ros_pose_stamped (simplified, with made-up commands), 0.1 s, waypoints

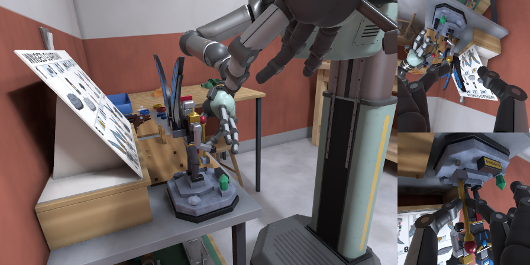R 513 87 108, 60 46 -65, -56 83 7, 0, tips 0 -10 144, 23 77 145, 0 8 146, -23 83 143. L 547 370 303, 26 -61 -75, 92 40 -1, 44, tips 0 32 145, 23 -103 129, 0 -30 147, -23 -102 129. Base. Camera 706 629 345, -29 -89 -34, -94 34 -8
right_pose: {position: {x: 0.5130, y: 0.0870, z: 0.1083}, orientation: {x: -0.250, y: 0.873, z: 0.154, w: 0.390}}
right_gripper: {position: 0.0002}
right_thumb: {thumb_x: 0.0000, thumb_y: -0.0096, thumb_z: 0.1440}
right_index: {index_x: 0.0230, index_y: 0.0774, index_z: 0.1450}
right_middle: {middle_x: 0.0000, middle_y: 0.0083, middle_z: 0.1463}
right_ring: {ring_x: -0.0230, ring_y: 0.0833, ring_z: 0.1435}
left_pose: {position: {x: 0.5472, y: 0.3701, z: 0.3030}, orientation: {x: 0.512, y: 0.784, z: -0.195, w: 0.293}}
left_gripper: {position: 0.0436}
left_thumb: {thumb_x: 0.0000, thumb_y: 0.0317, thumb_z: 0.1448}
left_index: {index_x: 0.0230, index_y: -0.1029, index_z: 0.1287}
left_middle: {middle_x: 0.0000, middle_y: -0.0296, middle_z: 0.1465}
left_ring: {ring_x: -0.0230, ring_y: -0.1024, ring_z: 0.1291}
base: {forward: 0.0000, left: 0.0000, turn_left: 0.000}

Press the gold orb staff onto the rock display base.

right_pose: {position: {x: 0.5133, y: 0.0870, z: 0.1052}, orientation: {x: -0.247, y: 0.872, z: 0.151, w: 0.394}}
right_gripper: {position: 0.0000}
right_thumb: {thumb_x: 0.0000, thumb_y: 0.0177, thumb_z: 0.1268}
right_index: {index_x: 0.0230, index_y: 0.0783, index_z: 0.1449}
right_middle: {middle_x: 0.0000, middle_y: -0.0322, middle_z: 0.1155}
right_ring: {ring_x: -0.0230, ring_y: 0.0882, ring_z: 0.1399}
left_pose: {position: {x: 0.5478, y: 0.3702, z: 0.3027}, orientation: {x: 0.512, y: 0.784, z: -0.195, w: 0.293}}
left_gripper: {position: 0.0437}
left_thumb: {thumb_x: 0.0000, thumb_y: 0.0318, thumb_z: 0.1448}
left_index: {index_x: 0.0230, index_y: -0.1025, index_z: 0.1297}
left_middle: {middle_x: 0.0000, middle_y: -0.0291, middle_z: 0.1464}
left_ring: {ring_x: -0.0230, ring_y: -0.1019, ring_z: 0.1298}
base: {forward: -0.0003, left: -0.0006, turn_left: 0.000}
